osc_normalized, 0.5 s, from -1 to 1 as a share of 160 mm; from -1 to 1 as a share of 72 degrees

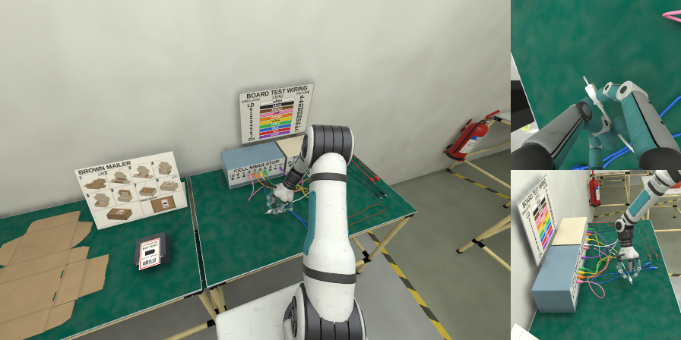R 547 -108 925, -9 50 -86, 15 -85 -50, 39, tips 0 28 100, 11 -2 143, 16 22 109, -16 22 108, -11 -2 144. Base. Camera 21 158 1732, 69 -24 -68, -32 -95 0

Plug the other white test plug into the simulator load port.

[0.026, 0.065, 0.004, 0.000, 0.000, -0.004, 0.50, 0.000, 0.000, 0.000, 0.000, 0.000, 0.000, 0.000, 0.000, 0.000, 0.000, 0.000, 0.000, 0.000, 0.000, 0.000, 0.000, 0.000, 0.000]
